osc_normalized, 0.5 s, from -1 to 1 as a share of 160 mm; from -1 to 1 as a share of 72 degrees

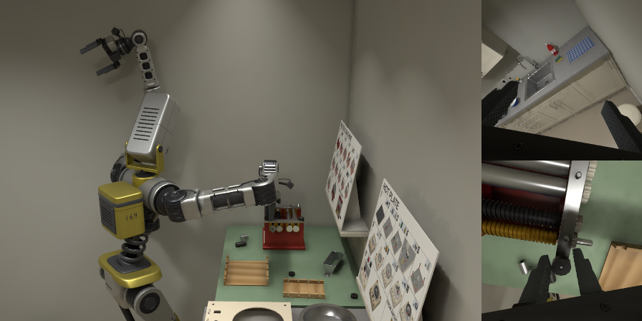R 476 -208 1004, 0 1 -100, -29 -96 -1, 30. L -21 278 1624, -78 46 -42, 59 31 -75, 110. Base. Camera -746 -1627 1806, 58 76 -29, 79 -61 -1

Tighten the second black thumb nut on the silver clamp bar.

[-0.035, 0.042, 0.001, 0.002, 0.000, 0.001, 0.46, 0.000, 0.000, 0.000, 0.000, 0.000, 0.000, -1.00, 0.000, 0.000, 0.000]
